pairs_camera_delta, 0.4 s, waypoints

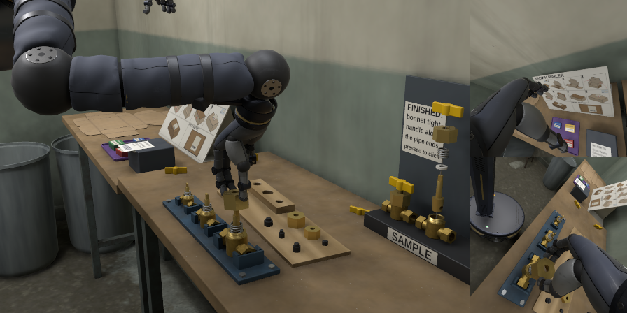R 0 59 869, 9 98 18, -48 -12 87, 37, tips 15 21 124, 23 73 125, 6 72 125, -10 42 56, -22 42 51. L -215 -420 1431, 2 95 30, -48 27 -83, 96, tips 15 12 123, 21 -106 124, 4 -106 125, -13 -107 122, -28 -104 102. Base. Camera 448, -3 -95 -30

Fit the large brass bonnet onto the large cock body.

R: position x=+0 y=+13 z=+5 rotation rx=+0.0 ry=-0.5 rz=-0.1 grip=-15 thumb thumb_x=+1 thumb_y=+21 thumb_z=-5 index index_x=-1 index_y=-9 index_z=-2 middle middle_x=+0 middle_y=-10 middle_z=-3 ring ring_x=+0 ring_y=+0 ring_z=+0 little little_x=+0 little_y=+0 little_z=+0 | L: position x=+0 y=+0 z=+0 | base forward=+0 left=+0 turn_left=+0.0
